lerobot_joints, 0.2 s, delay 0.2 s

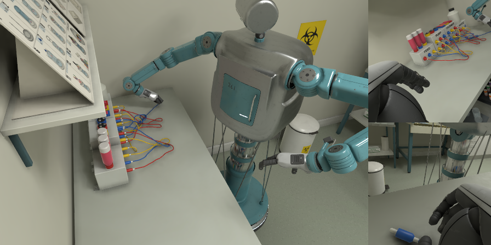R joints 20 60 -30 52 85 -109 -120, 189 -549 31, -51 -16 -85, -30 95 0, 11, tips 17 29 106, 17 66 108, 6 43 74. L joints 55 104 -70 122 142 -48 -56, 292 327 249, -18 -34 -93, -64 76 -15, 96, tips 15 12 123, 21 -106 124, 4 -106 125. Torso joints 372. Base. Camera 954 572 978, -51 -58 -64, -75 66 0
{"right_j1.pos": 19.5, "right_j2.pos": 60.1, "right_j3.pos": -29.9, "right_j4.pos": 51.9, "right_j5.pos": 84.8, "right_j6.pos": -109.4, "right_j7.pos": -119.8, "right_grip.pos": 11, "right_thumb_x.pos": 17.2, "right_thumb_y.pos": 28.6, "right_thumb_z.pos": 106.2, "right_index_x.pos": 17.4, "right_index_y.pos": 65.7, "right_index_z.pos": 107.7, "right_middle_x.pos": 6.4, "right_middle_y.pos": 43.4, "right_middle_z.pos": 74.2, "left_j1.pos": 54.6, "left_j2.pos": 104.5, "left_j3.pos": -70.4, "left_j4.pos": 121.9, "left_j5.pos": 141.9, "left_j6.pos": -47.6, "left_j7.pos": -55.6, "left_grip.pos": 100, "left_thumb_x.pos": 15.2, "left_thumb_y.pos": 12.0, "left_thumb_z.pos": 123.1, "left_index_x.pos": 21.2, "left_index_y.pos": -105.7, "left_index_z.pos": 124.2, "left_middle_x.pos": 4.1, "left_middle_y.pos": -106.2, "left_middle_z.pos": 125.3, "t1.pos": 372.4, "forward.pos": 0.0, "left.pos": 0.0, "turn_left.pos": 0.0}

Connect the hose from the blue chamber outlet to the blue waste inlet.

{"right_j1.pos": 20.0, "right_j2.pos": 59.0, "right_j3.pos": -31.2, "right_j4.pos": 51.0, "right_j5.pos": 82.4, "right_j6.pos": -108.5, "right_j7.pos": -122.8, "right_grip.pos": 11, "right_thumb_x.pos": 17.1, "right_thumb_y.pos": 28.8, "right_thumb_z.pos": 106.2, "right_index_x.pos": 17.1, "right_index_y.pos": 65.8, "right_index_z.pos": 107.8, "right_middle_x.pos": 6.4, "right_middle_y.pos": 43.5, "right_middle_z.pos": 74.4, "left_j1.pos": 54.6, "left_j2.pos": 104.5, "left_j3.pos": -70.4, "left_j4.pos": 121.9, "left_j5.pos": 141.9, "left_j6.pos": -47.6, "left_j7.pos": -55.6, "left_grip.pos": 100, "left_thumb_x.pos": 15.2, "left_thumb_y.pos": 12.0, "left_thumb_z.pos": 123.1, "left_index_x.pos": 21.2, "left_index_y.pos": -105.7, "left_index_z.pos": 124.2, "left_middle_x.pos": 4.1, "left_middle_y.pos": -106.2, "left_middle_z.pos": 125.3, "t1.pos": 372.5, "forward.pos": 0.2, "left.pos": 0.0, "turn_left.pos": 0.0}
